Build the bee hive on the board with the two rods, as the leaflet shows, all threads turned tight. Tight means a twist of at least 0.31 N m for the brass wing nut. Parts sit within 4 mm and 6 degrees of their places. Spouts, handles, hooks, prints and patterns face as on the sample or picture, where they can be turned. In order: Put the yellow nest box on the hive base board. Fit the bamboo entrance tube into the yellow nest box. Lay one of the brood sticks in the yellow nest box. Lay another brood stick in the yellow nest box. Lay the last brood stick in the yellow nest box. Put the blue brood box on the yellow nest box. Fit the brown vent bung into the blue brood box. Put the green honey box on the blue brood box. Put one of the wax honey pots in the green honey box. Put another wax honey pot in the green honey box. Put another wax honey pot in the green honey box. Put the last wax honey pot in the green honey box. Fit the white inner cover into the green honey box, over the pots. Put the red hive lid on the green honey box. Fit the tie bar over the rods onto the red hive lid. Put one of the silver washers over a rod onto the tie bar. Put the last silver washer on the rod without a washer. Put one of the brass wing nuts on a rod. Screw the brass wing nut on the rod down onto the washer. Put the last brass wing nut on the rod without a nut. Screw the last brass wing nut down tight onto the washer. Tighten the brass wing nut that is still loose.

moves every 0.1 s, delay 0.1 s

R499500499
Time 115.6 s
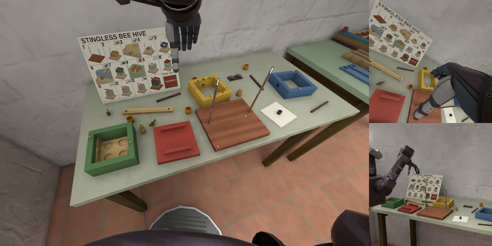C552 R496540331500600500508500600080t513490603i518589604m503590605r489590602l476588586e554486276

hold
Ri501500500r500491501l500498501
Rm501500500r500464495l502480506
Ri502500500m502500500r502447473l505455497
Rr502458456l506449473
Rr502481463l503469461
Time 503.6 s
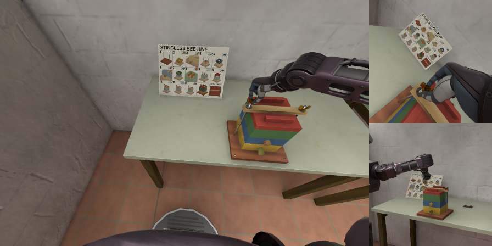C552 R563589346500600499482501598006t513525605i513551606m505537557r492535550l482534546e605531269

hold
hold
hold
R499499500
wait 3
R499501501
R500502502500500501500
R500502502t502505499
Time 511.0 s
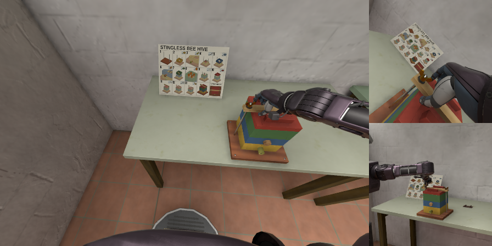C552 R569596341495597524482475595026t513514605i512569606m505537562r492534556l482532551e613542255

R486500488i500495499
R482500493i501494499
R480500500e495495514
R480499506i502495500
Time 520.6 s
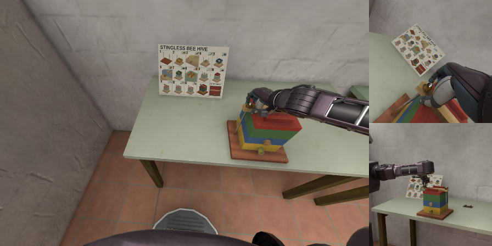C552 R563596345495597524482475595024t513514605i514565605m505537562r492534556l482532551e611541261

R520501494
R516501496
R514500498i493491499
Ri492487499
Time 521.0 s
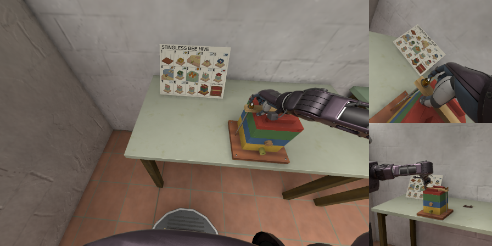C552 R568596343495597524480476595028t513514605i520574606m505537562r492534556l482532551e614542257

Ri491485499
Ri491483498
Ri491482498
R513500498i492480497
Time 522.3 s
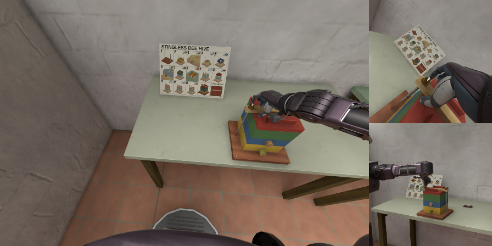C553 R569596341495597524478476595029t513514605i516575606m505537562r492534556l482532551e616542254

Ri498463492
Ri499462491
hold
R516500494
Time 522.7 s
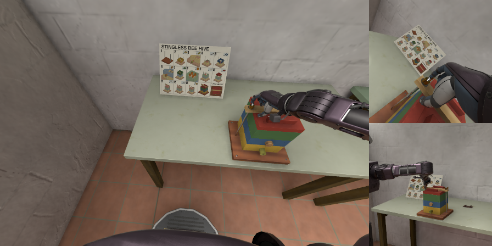C553 R569596340495597524478476595028t513514605i516574606m505537562r492534556l482532551e616542253

hold
hold
hold
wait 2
R512500496
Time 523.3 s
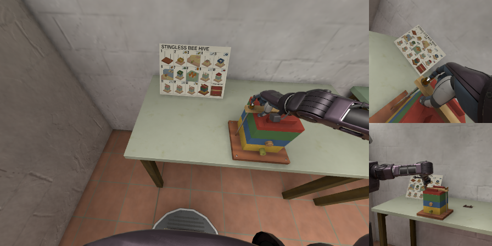C553 R569596341495597524478476595028t513514605i516573606m505537562r492534556l482532551e616542254

R507500500
R504500502
R503500503
R503497502i504471491
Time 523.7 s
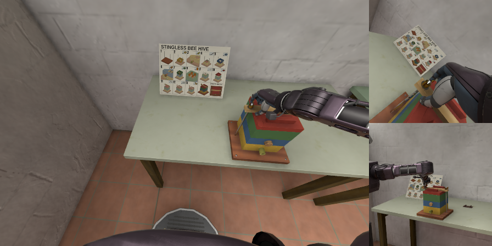C553 R567596343495597524479476595024t513514605i511565605m505537562r492534556l482532551e614542257

R502493500e498493504
R503487498500502500500i503478492
R506480496500500500500i502481493
R515476493500497500500i501483493
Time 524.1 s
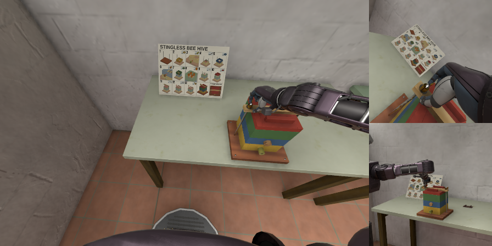C553 R565594345495597523481477595019t513514605i512556604m505537562r492534556l482532551e611539259

R528480489500494499500i500487494
R538491489498489499500i497513504e509507475
R545498492497486499500i497521507e508511476
R548501492497485499500i498519505e506510480
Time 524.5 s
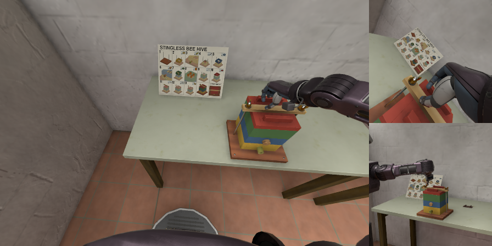C552 R577588343493598520470479593016t513514605i514549602m505537562r492534556l482532551e614541252

R551501490497484498500i500511502e504509485
R550502487497483498500e502508494
R550502487498483498500i500502500e500504501
R546502489499485498500
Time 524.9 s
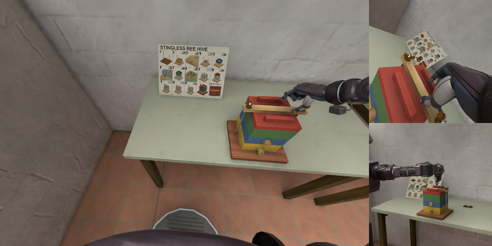C552 R599589338491599514449483584024t513514605i513564606m505537562r492534556l482532551e615544248

R540501491499488498500
R530501493499492499500
R521500495499495499500
R510500497
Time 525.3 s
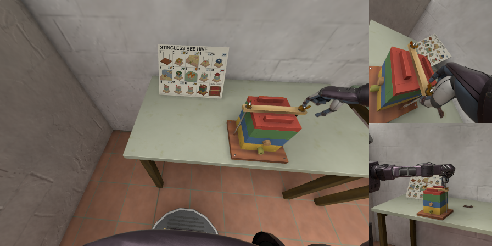C552 R613590334490599512437484576024t513514605i513565605m505537562r492534556l482532551e614544250

R503500499
R500499499
hold
hold
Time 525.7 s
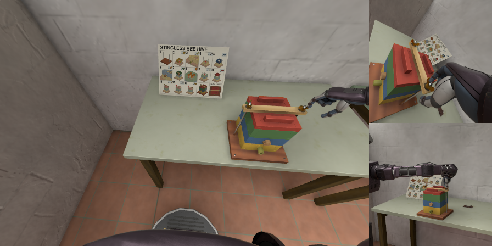C552 R617590334490599511436485575024t513514605i513565605m505537562r492534556l482532551e614544252

hold
R499506500
R498512500
R497514500
R496511500
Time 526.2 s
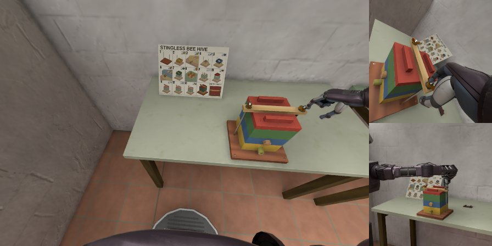C552 R617593334491599511436486575024t513514605i513565605m505537562r492534556l482532551e614545252

R493507502
R490502505
R491499506
R493499507
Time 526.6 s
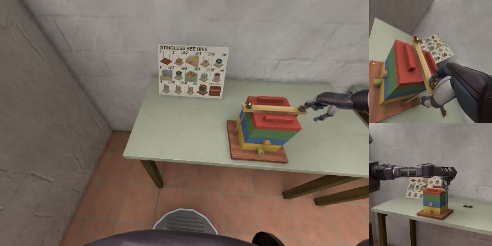C552 R614596335490599511436485575024t513514605i513565605m505537562r492534556l482532551e614546253

R495499509
R497500512
R500500513i499505501
R502500513i499507501
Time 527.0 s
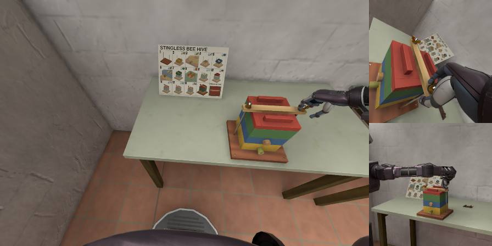C552 R613596339490599511436485575021t513514605i514559605m505537562r492534556l482532551e613546257

Ri498509501
R501501506i498510500
Ri497512500
Ri497513500
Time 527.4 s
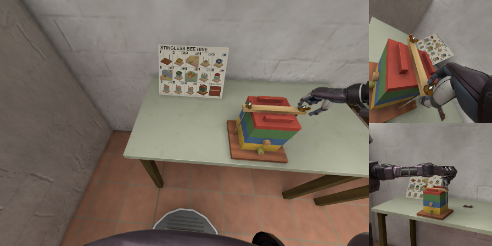C552 R614596341490599511435485575021t513514605i514558605m505537562r492534556l482532551e612546260

Ri496514500
R504500507i496514500
R509500510i496515500
R512500509500501499500i496514500
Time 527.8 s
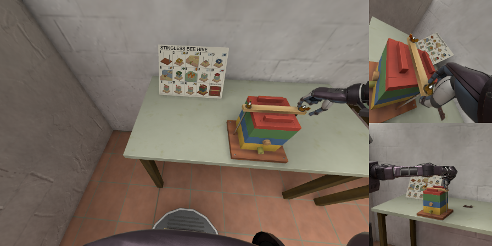C552 R615596342490599511435486575023t513514605i514562605m505537562r492534556l482532551e611547263

R514500507i495514500
R511500506
hold
Ri493506499
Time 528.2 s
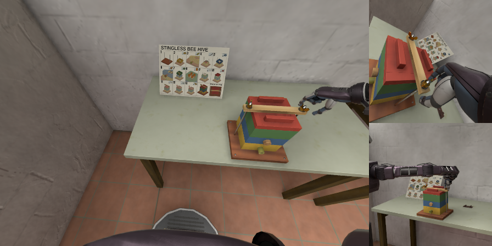C552 R618596343491599510434486574026t513514605i516569606m505537562r492534556l482532551e611547266

hold
Ri492504499
R505500506i492503499
R509500504i492502499
R514501502i491501498
R516501500i491499498
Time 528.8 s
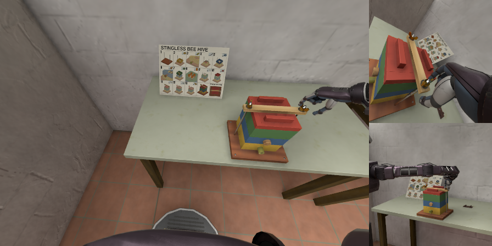C552 R619596342491599510434486574027t513514605i516570606m505537562r492534556l482532551e611547266

R516500498i491495499
R514500499i491491499
Ri491486499
R511499502i492482499
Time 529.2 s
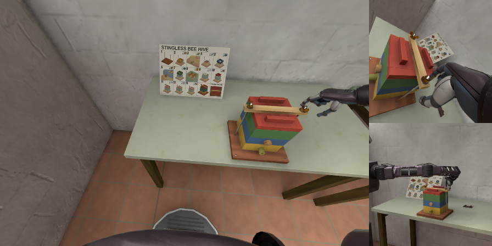C552 R622596340491599510433487573031t513514605i515579605m505537562r492534556l482532551e611548265

Ri492479498
Ri493477498
Ri494475497
R512500501i495474497
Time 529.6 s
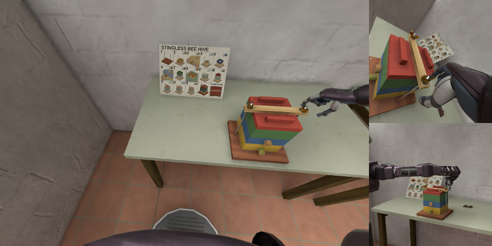C552 R622596340491599510433487573030t513514605i514576605m505537562r492534556l482532551e611548265

R514500500i496473496
R516500497i497472496
R517500493i499471495
R518500492i500469495
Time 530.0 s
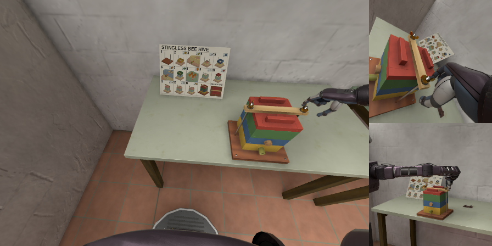C552 R622596340491599510433486573029t513514605i512574605m505537562r492534556l482532551e612548264

Ri501467494
Ri502465493
Ri503463492
Ri504461491
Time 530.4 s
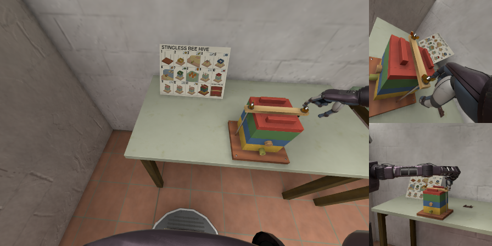C553 R623596339491599510433486573029t513514605i511575605m505537562r492534556l482532551e612548263

hold
hold
R517500496
hold
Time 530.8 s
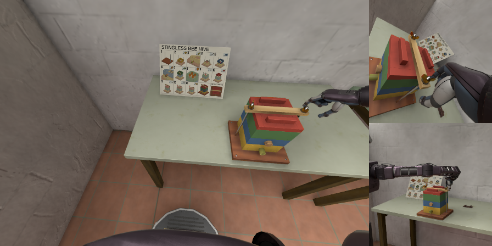C553 R622596339491599510433486573029t513514605i511575605m505537562r492534556l482532551e612548263

R517500496
hold
R517500495
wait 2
R518500493
R518500492
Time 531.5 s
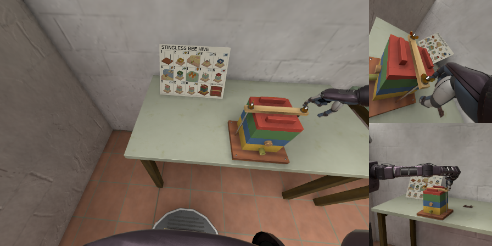C553 R623596339490599510433486573028t513514605i512574605m505537562r492534556l482532551e612548264

hold
hold
R518500493
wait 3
R515500495
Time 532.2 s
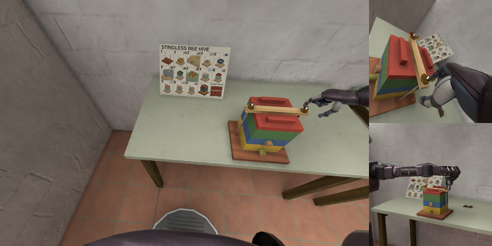C553 R623596339491599510433486573029t513514605i512574605m505537562r492534556l482532551e612548263

R511500498
R507500501
R505500502
R503499502
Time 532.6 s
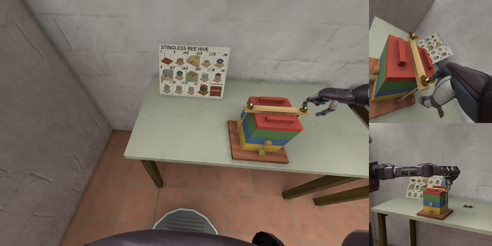C552 R620596341491599510433486573025t513514605i511567605m505537562r492534556l482532551e612548264

R503497502
R503492500
R502486498i503478493
R502478493i502481493
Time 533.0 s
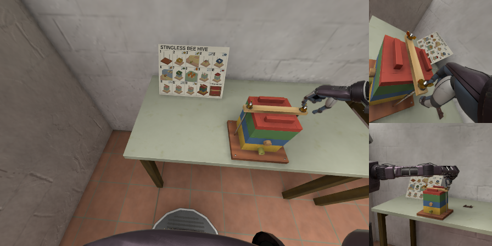C553 R617594342491599510435487574020t513514605i512556604m505537562r492534556l482532551e611547263

R502470487i502484494
R500468477i500491497
R496469473i497517505e509488470
R494469468i497522506e510493464
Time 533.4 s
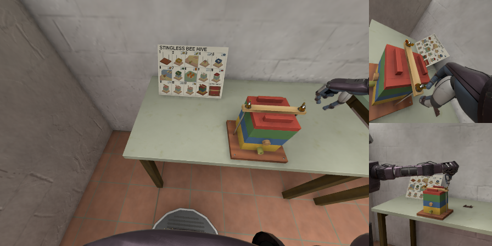C552 R617584337491599511436486575013t513514605i515543600m505537562r492534556l482532551e612544258

R494470464i499518504
R497480472i500509501
R499492487
hold
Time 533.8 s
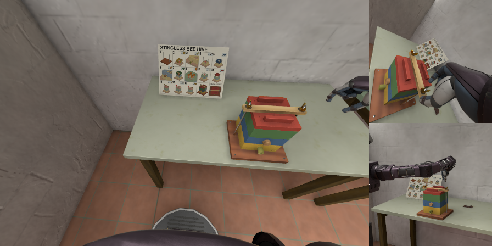C552 R616574326491599511436486575024t513514605i513564605m505537562r492534556l482532551e616543243

hold
hold
hold
hold
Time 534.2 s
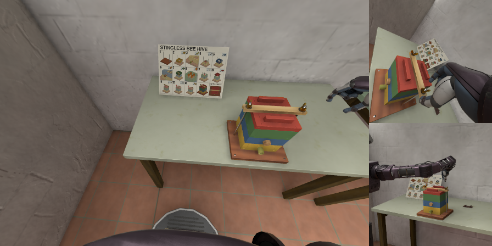C552 R616574325491599511436486575024t513514605i513564605m505537562r492534556l482532551e616543243

hold
hold
hold
hold
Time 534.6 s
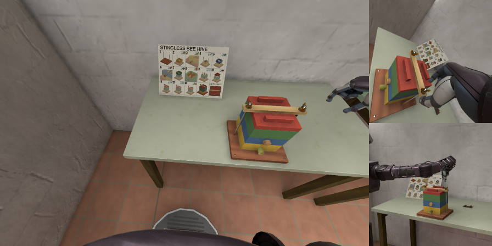C552 R616574325491599511436486575024t513514605i513564605m505537562r492534556l482532551e616543243

hold
hold
hold
hold
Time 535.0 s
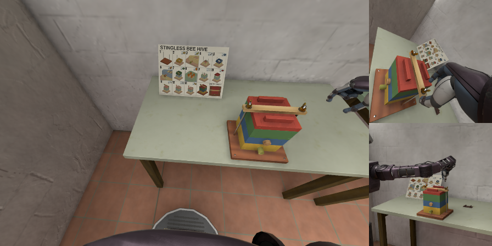C552 R616574325491599511436486575024t513514605i513564605m505537562r492534556l482532551e616543243

done
